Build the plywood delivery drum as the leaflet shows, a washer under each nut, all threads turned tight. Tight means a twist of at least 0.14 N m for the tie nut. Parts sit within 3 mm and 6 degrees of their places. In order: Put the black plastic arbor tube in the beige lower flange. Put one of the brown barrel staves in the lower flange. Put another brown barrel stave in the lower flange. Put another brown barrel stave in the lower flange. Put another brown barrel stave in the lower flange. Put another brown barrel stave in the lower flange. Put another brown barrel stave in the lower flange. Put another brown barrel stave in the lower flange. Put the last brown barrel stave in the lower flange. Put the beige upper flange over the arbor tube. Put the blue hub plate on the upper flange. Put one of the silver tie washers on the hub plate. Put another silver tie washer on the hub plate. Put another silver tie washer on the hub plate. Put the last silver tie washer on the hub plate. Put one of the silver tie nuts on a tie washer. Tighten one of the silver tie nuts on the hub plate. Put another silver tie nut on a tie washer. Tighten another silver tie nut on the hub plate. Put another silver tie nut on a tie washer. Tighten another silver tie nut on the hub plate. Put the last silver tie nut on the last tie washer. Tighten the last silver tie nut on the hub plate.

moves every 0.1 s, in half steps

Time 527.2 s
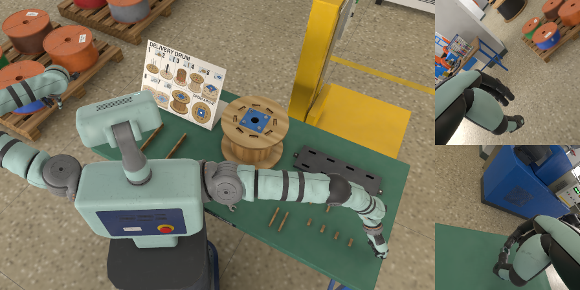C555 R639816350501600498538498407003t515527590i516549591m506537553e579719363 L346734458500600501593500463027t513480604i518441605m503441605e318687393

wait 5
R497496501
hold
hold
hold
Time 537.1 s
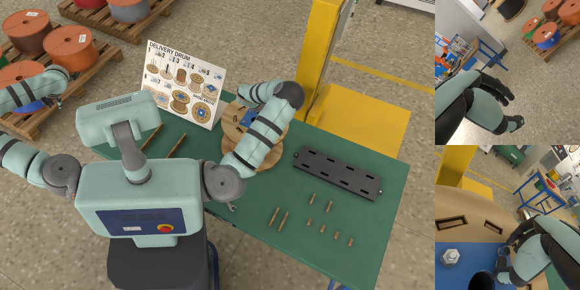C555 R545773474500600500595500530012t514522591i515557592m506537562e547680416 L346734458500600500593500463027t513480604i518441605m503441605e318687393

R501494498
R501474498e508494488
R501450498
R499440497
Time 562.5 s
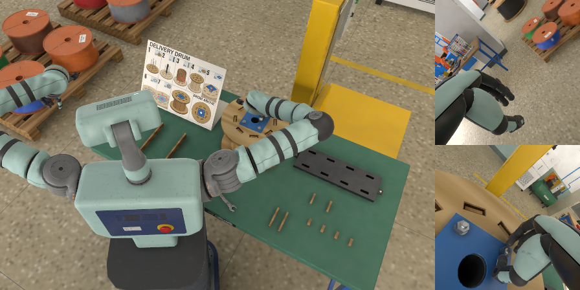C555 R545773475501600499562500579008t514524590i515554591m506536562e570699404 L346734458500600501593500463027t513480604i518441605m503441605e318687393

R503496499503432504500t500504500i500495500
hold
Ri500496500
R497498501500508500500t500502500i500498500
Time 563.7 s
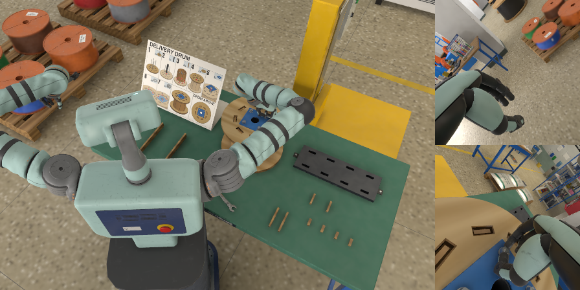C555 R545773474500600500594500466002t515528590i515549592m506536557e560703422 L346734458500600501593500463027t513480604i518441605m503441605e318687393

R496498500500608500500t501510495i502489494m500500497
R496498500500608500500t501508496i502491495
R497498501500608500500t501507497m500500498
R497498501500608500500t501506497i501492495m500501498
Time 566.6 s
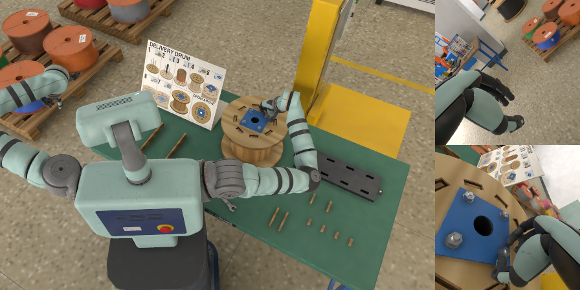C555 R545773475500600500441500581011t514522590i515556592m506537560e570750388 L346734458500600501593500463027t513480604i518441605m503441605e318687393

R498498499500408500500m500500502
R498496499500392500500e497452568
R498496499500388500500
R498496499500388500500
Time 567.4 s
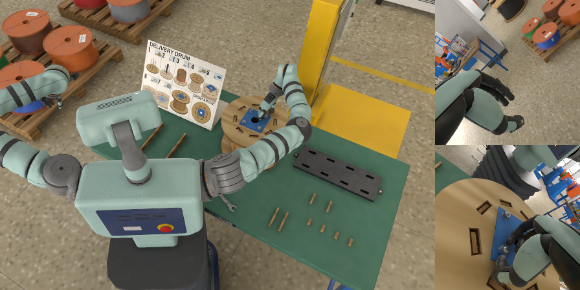C555 R544773475500600501427500432011t514522590i515556592m506537562e562725420 L346734458500600500593500463027t513480604i518441605m503441605e318687393

R497496496501388498500
R498496495499386497500
R498496495499386497500
R500498496499386497500
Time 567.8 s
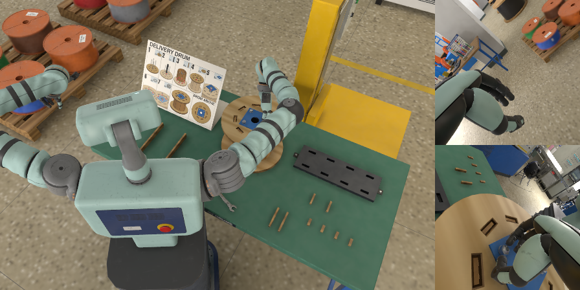C555 R544773475499600501504501400011t514522590i515556592m506537562e555713429 L346734458500600500593500463027t513480604i518441605m503441605e318687393

R503498495499384497500
R500498496501384498500e503470495
R500498496501386498500
R502498496500388500500
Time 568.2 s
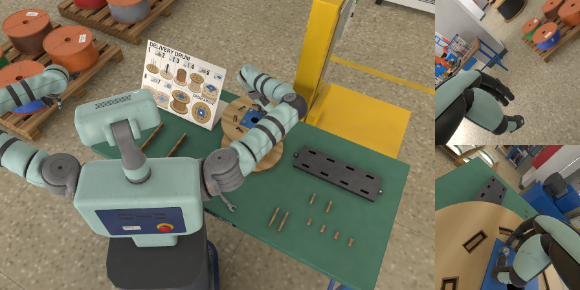C555 R544773474500600500573500431011t514522590i515556592m506537562e556705427 L346734458500600501593500463027t513480604i518441605m503441605e317686393

R502500496500388500500
R503496499500388500500e534486457
R502496501500390500500
R503498499500390500500
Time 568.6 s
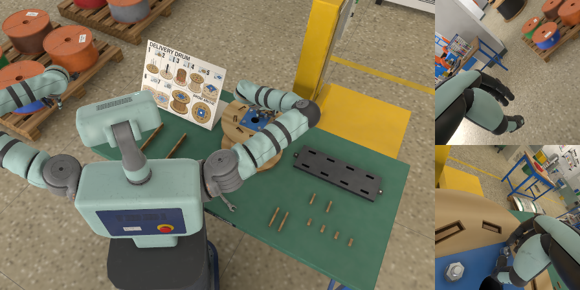C555 R545773475500600499598500522011t514522590i515556592m506537562e563701417 L346735458500600500593500463027t513480604i518441605m503441605e318687393

R501496498502390501500t500501500i500498500
R501496498501390503500t500502500i500498499
R501496498499390502500t500501500i500499500
R503496499502424501500t500504500i500495500
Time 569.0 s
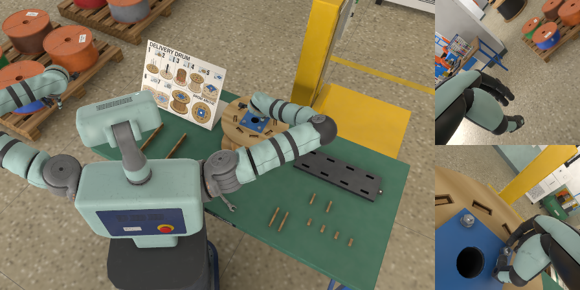C555 R545773475501600499556500583009t514524590i515554591m506537562e572699400 L346734458500600501593500463027t513480604i518441605m503441605e318687393

R503496499504472502500t500504500
Ri500495500
R500498500499504502500t500503500
R500498500499534502500t500499499i500498499
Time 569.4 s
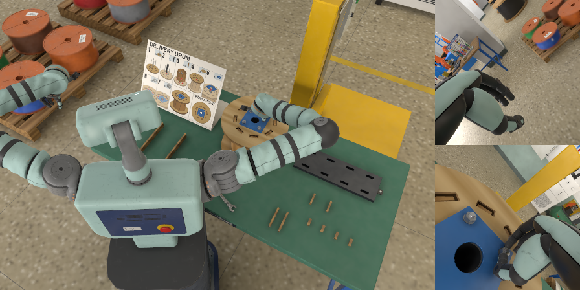C555 R545773475500600500549500587004t514527591i515550592m506537562e573698397 L346734458500600500593500463027t513480604i518441605m503441605e318687393

R499498497502574501500t501509495i502490494m500500499
R499498497500596500500t503517490i504484489m500500497
R497496496500604500500t503519489i504481487
R496496498501608498500m500500497e457508579
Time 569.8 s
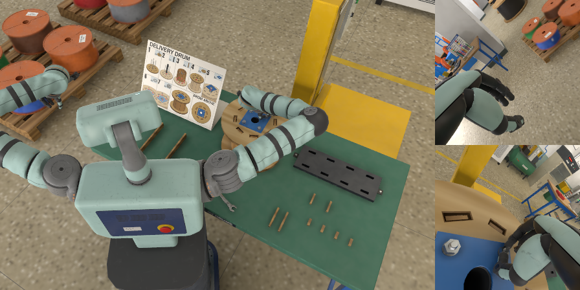C555 R545773474499600500594501533003t515527590i515549592m506537559e568701410 L346734458500600501593500463027t513480604i518441605m503441605e318687393

R496498500501608498500t502517490i504483488m500500497
R496498500501606498500t502515492i503485490
R497498501500606500500t501512494i502487492m500500497
R497498501500608500500t501510495i502489493
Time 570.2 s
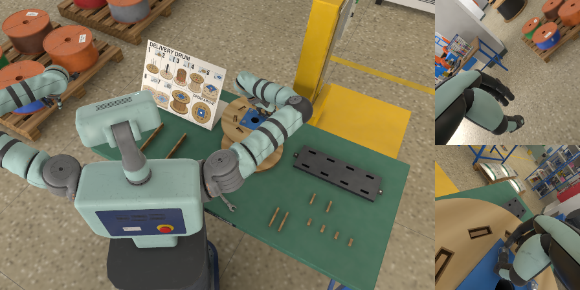C555 R545773474500600500589501454002t515528590i517549592m506537556e559703424 L346734458500600501593500463027t513480604i518441605m503441605e318687393

R497498501500606500500t501507496i501491495m500500498
R497498501500606500500t501505498i499493496m500500498
R497498501500608500500t501504498i499494496m500501498
R497498501500606500500
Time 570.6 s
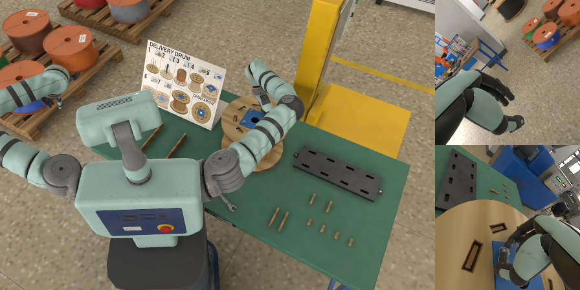C555 R544773474500600500528500404003t515528590i515550592m506537553e554709429 L346734458500600501593500463027t513480604i518441605m503441605e318687393

R497498501500604500500t501503499i501494497
R497498501500574500500t500501500i500497499
Rt499500500i500500501m500499501
Rt500499500i500501500
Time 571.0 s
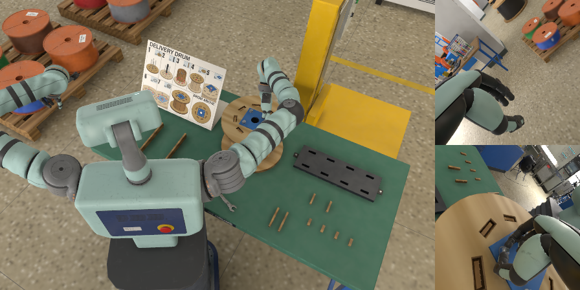C555 R544773475500600500486500401003t515528590i515550593m506537553e555714429 L346734458500600501593500463027t513480604i518441605m503441605e318687393

Rt500498500i500502500
Rt500497500i500502499
Rt499495500i499504499
Ri499506499m500500504
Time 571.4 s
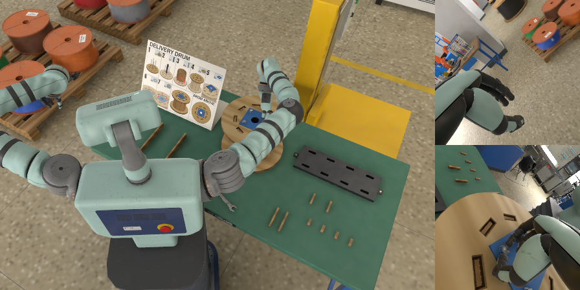C555 R544773475500600500486500401007t515525590i515553592m506537554e555714429 L346734458500600500593500463027t513480604i518441605m503441605e318687393

Rm500500505
R500496496i500502500m500500505
Rm499500505
R500498496i500499500
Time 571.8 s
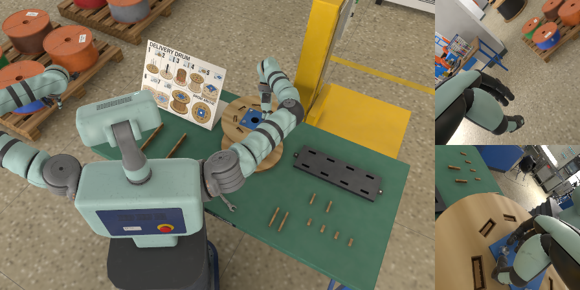C555 R544773475500600500486500401012t514522590i514557592m505536561e555714429 L346734458500600501593500463027t513480604i518441605m503441605e318687393

hold
hold
R499496497500502500500i500499500m500500501e498510504
R500496496t501504501i501495500
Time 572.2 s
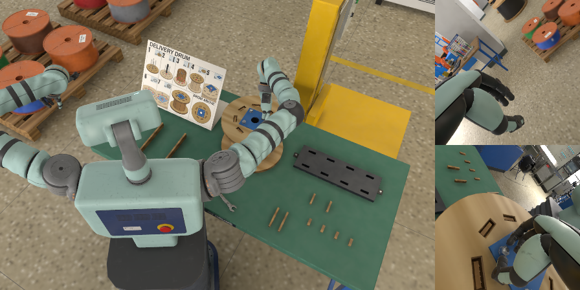C555 R544773475500600500485500401011t514522590i514556592m505536562e555714429 L346734458500600501593500463027t513480604i518441605m503441605e318687393

R500498496
R499498497500502500500t501504500i501495500
R499498497i500495500
R499498497500504500500t500501500i500495500
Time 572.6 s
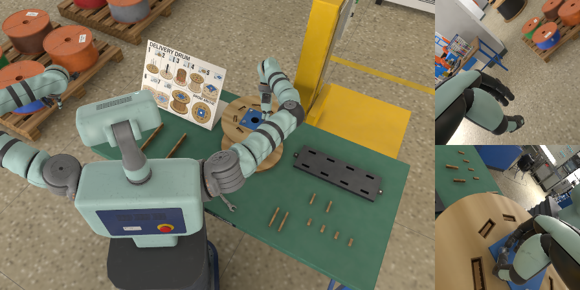C555 R544773474500600500484500401005t515526591i515551592m505536562e556715428 L346734458500600500593500463027t513480604i518441605m503441605e318687393

R501498498500522500500t499497500i500495500
R501496498500542500500t500499499i500499499
R501496498500550500500t501508496i502492495m500500499
R500498500500552500500t502517492i503484489m500500497
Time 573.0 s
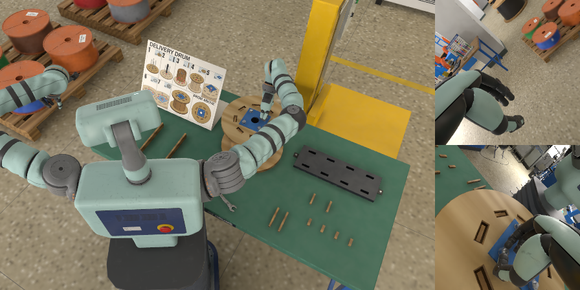C555 R544773474500600500454500411004t514526590i516549592m505536562e557718426 L346734458500600501593500463027t513480604i518441605m503441605e318687393

R500498500500554500500t502519489i504481486
R501498498500552500500t503521488i504480484m500500497
R501500498502544501500m500500497
R502498496502532501500t502521487i505478483
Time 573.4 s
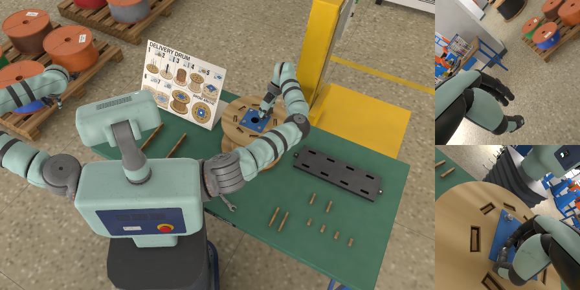C555 R544773475500600500426500433002t516528590i515549592m505536558e561723422 L346734458500600500593500463027t513480604i518441605m503441605e318687393

R502498496500528500500m500500497
R502500496500528500500
R502500496500526500500
R502500496500526500500m500500498
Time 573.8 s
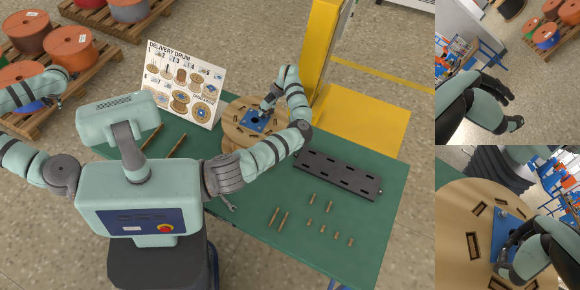C555 R544773475500600500414500450002t516528590i515549593m505536556e563726418 L345734458500600501593500463027t513480604i518441605m503441605e318687393

R502500496500526500500
R500500496502526501500e508524480
R500500496502526501500m500501499
R500500496500528500500
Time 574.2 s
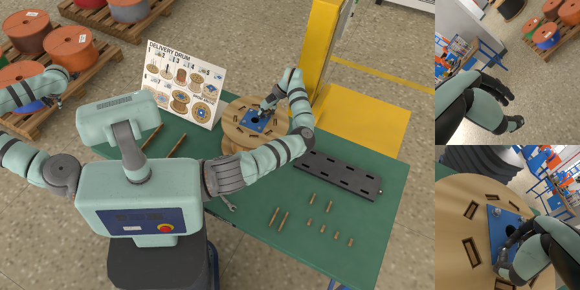C555 R544773475500600500405500469003t516528590i515549593m505537554e565730414 L346734458500600500593500463027t513480604i518441605m503441605e318687393

R500500496500528500500
R500500496500526500500
R500500496500526500500
R500500496500526500500
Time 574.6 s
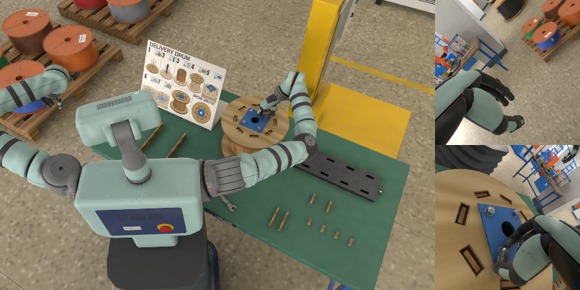C555 R544773475500600500401500489003t515528590i515549593m505537553e567734409 L346734458500600500593500463027t513480604i518441605m503441605e318687393

R500500496500526500500
R500500496501528498500
R500500496501528498500
R500500496502526501500
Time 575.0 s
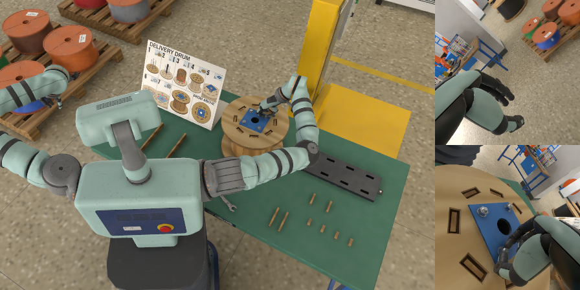C555 R544773475501600500400501508003t515528590i515549593m505537553e569737405 L346734458500600500593500463027t513480604i518441605m503441605e318687393

R500500496502524501500i506477481m500501499
R500500496500522500500
R500500496500520500500
R501500498500520500500
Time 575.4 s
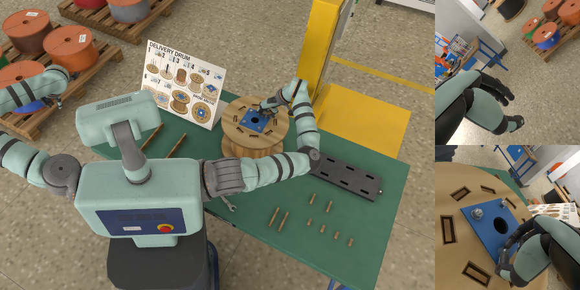C555 R544773475500600500404500527004t513528590i515549593m505538553e570739400 L346734458500600500593500463027t513480604i518441605m503441605e318687393

R501500498500520500500
R501500498500520500500e499518488
R501500498500516500500
R501500498501510498500
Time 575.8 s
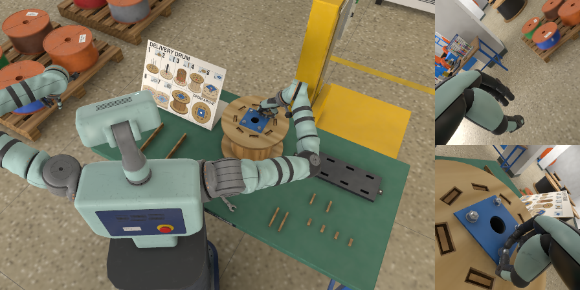C555 R544773475500600500408500539004t512527590i515549593m505538553e570742398 L346734458500600500593500463027t513480604i518441605m503441605e318687393

R501500498501506498500
hold
hold
R501500498500498500500t504517491i504482487
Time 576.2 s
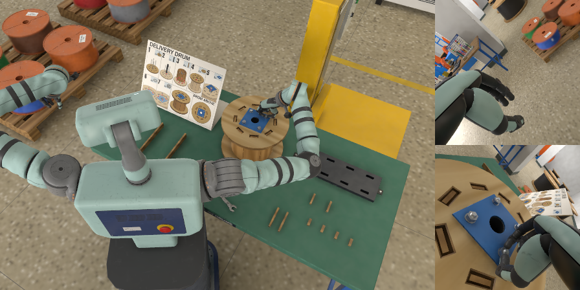C555 R544773475500600500408500540004t512527590i515549593m505538553e570742397 L346734458500600501593500463027t513480604i518441605m503441605e318687393

R502500501500492500500t501506497i501493496
R502502501500474500500t500499500i500501500
R500502500500454500500t500498500
R500500500500446500500t500497500i500502500
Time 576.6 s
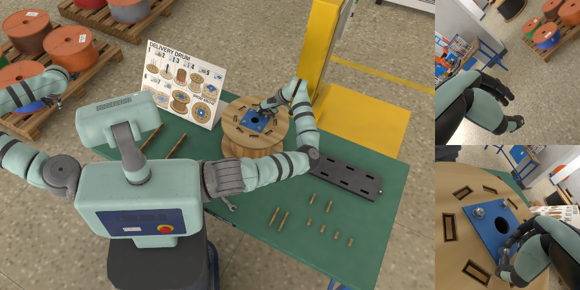C555 R544773475500600500401500516006t512526590i515550593m505538553e569739402 L346734458500600501593500463027t513480604i518441605m503441605e318687393

R500498500500448500500t500499500i500501500
R499498497500470500500t499496500i499504500
Rt502502500i500499499m500498510
R500496496501502498500t502504501
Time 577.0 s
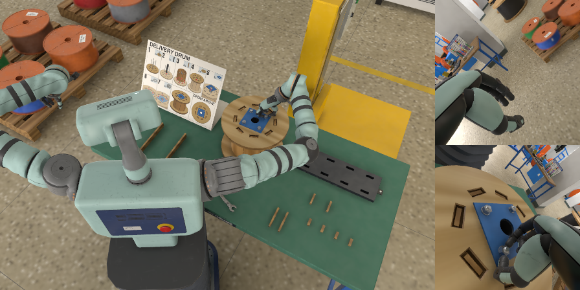C555 R544773475500600500400500498008t512524590i515552592m505537554e568735407 L346735458500600500593500463027t513480604i518441605m503441605e318687393

R500496496501504498500t502504500i500499499
R499496497500504500500t501503500
R498498499500504500500t501501498i501496498
R498498499502510501500t502510494i503487493m500500498
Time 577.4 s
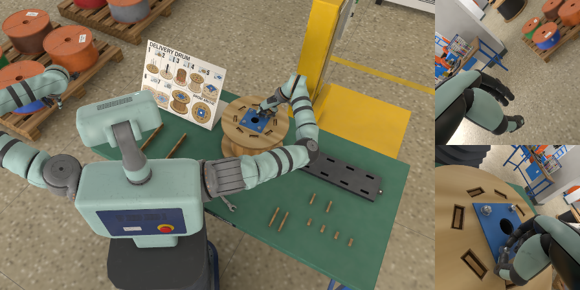C555 R545773475500600500400500502003t514527590i516550591m505536562e568735406 L346734458500600501593500463027t513480604i518441605m503441605e318687393

R498496499502516501500t503518489i504481488m500500497
R499496497500518500500t503520487i503481486
R500496496500520500500t503521487i500480486m500500497
R501496498500520500500i503480485m500500497
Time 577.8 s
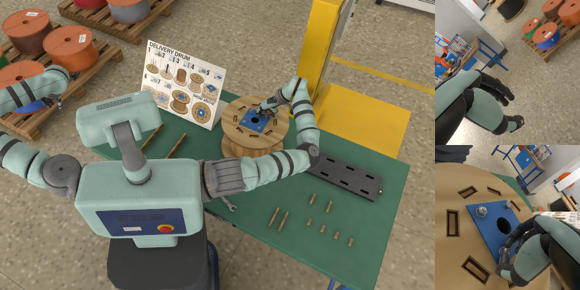C555 R544773475500600500401500516002t512528590i516549592m505536558e569738403 L346734458500600501593500463027t513480604i518441605m503441605e318687393

R500498500500520500500t505521486e499518488
R500498500500522500500i504479484m500500497
R500498500500522500500
R500498500500522500500
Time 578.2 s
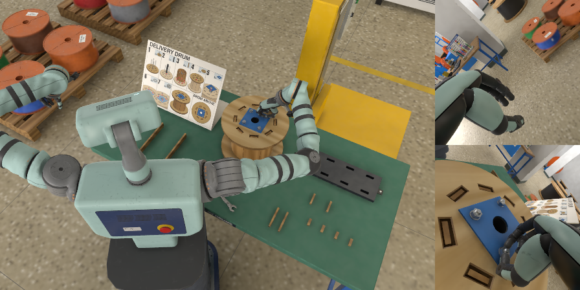C555 R544773475500600500405500532002t512528590i516549592m505536555e570741400 L346734458500600501593500463027t513480604i518441605m503441605e318687393

R502498501500520500500t506521485m500501498
R502498501500520500500
R502498501502520501500
R502498501502514501500
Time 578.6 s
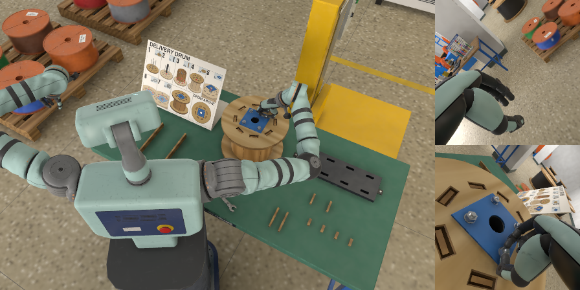C555 R544773475500600500410500544002t512528590i516549592m505537554e570743397 L346734458500600501593500463027t513480604i518441605m503441605e318687393

hold
hold
R502498501501508498500
R502498501501516498500
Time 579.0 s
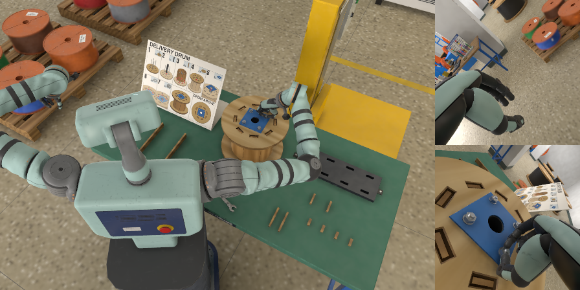C555 R544773475500600500413500549003t511528590i516549592m505537554e570743396 L346734458500600501593500463027t513480604i518441605m503441605e318687393

R502498501500520500500t508522485m500501499
R502498501500518500500
R502498501500512500500
hold
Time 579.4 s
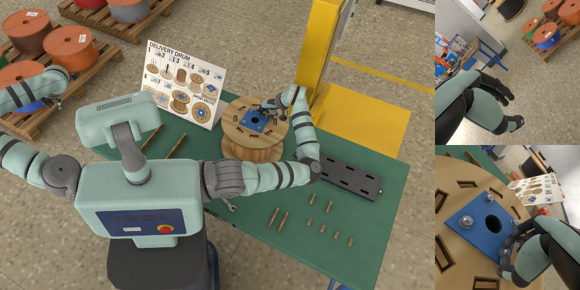C555 R544773475500600500418500557003t510528591i516549592m505538553e570745394 L346734458500600501593500463027t513480604i518441605m503441605e318687393

hold
R501498498500500500500
hold
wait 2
R499498497500500500500
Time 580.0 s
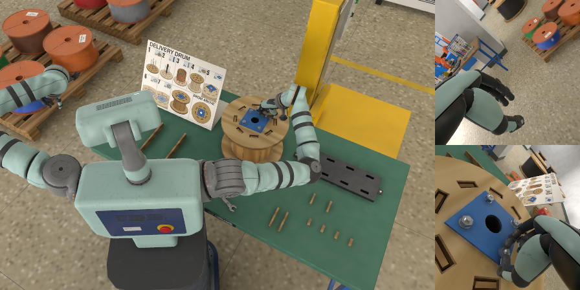C555 R544773475500600500418500557003t510528591i516549592m505538553e570745394 L346734458500600501593500463027t513480604i518441605m503441605e318687393

Rt510522484
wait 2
Rt510522487i504480484
R501498498t505511495i501489494
R502498501500500500500t500499500i500499500
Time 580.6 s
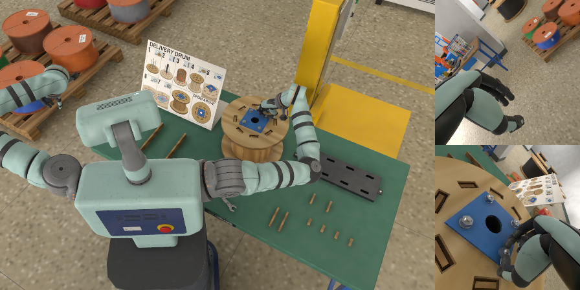C555 R544773475500600500417500556003t510528591i515549593m505538553e570745394 L346734458500600501593500463027t513480604i518441605m503441605e318687393

R502496501501498498500i500501500
R503492499t500498500i500502500
R503482499502496501500t500498500i500503500
R500474496t500496500i501504500
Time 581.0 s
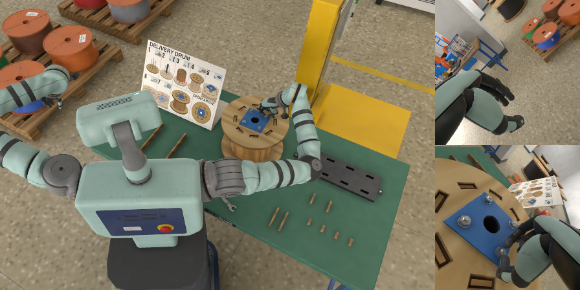C555 R545771475500600500416500554007t510526591i515551593m505538553e571743394 L346734458500600500593500463027t513480604i518441605m503441605e318687393

R491472482500502500500t502495500i500506500m500499504
R482474466500506500500t502497500i499505499m500500505
R474484451500508500500t503499500i499503499m500500505
R468494441500508500500m500500505
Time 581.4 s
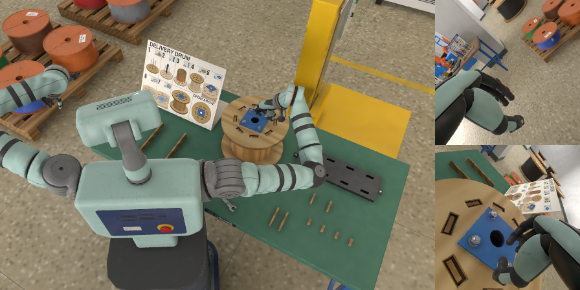C555 R540767467501600501418500558012t513522591i515557592m505538558e573743388 L346734458500600500593500463027t513480604i518441605m503441605e318687393

R472500445499508502500m500499504
R480504460499508502500t501500500m500499504
R489512478
R495518493
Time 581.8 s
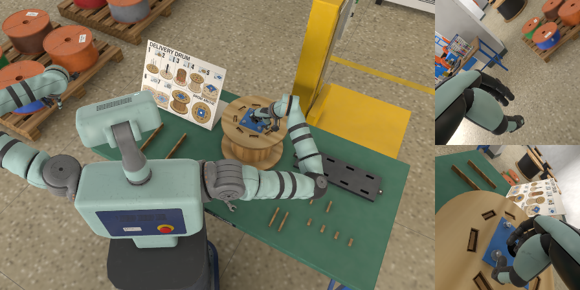C555 R537769460500600501421500561012t514522591i515557592m505537562e573746380 L346734458500600501593500463027t513480604i518441605m503441605e318687393

R498518499
R501514498i499499500
R502510496
R499506497i500499500
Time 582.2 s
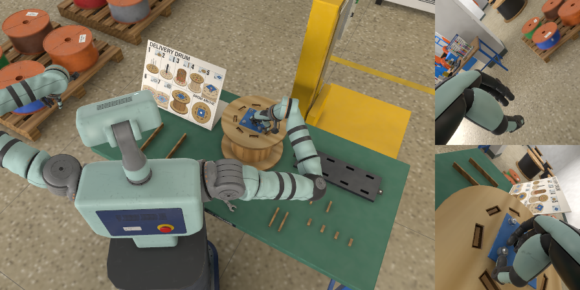C555 R537773460500600500421500561012t514522591i514556592m505537562e572748380 L346734458500600500593500463027t513480604i518441605m503441605e318687393

R499502497
hold
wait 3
R498496499
hold
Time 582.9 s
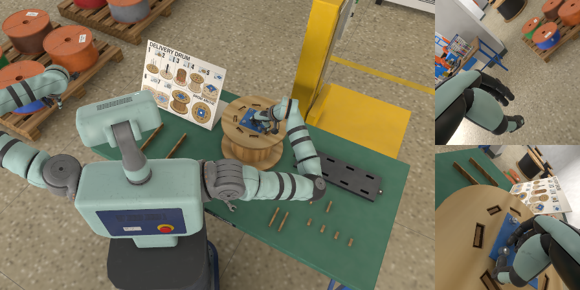C555 R537773460500600500421500561011t514522591i515556592m505537562e572748380 L346734458500600500593500463027t513480604i518441605m503441605e318687393

hold
R500498500t500503500i500497500
Rt500505500i500495500
R499498497500502500500i500495500
R499498497i501495500
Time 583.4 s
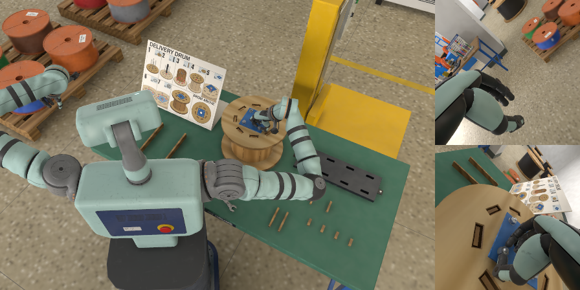C555 R537773461500600500421500562006t514526591i515552592m505537562e572748380 L346734458500600500593500463027t513480604i518441605m503441605e318687393

R499498497500502500500t500497500i501495500
R498498499500502500500i501495500
R498496499500508500500t501502498i501496498
R501496498500516500500t502512494i502489492m500500498
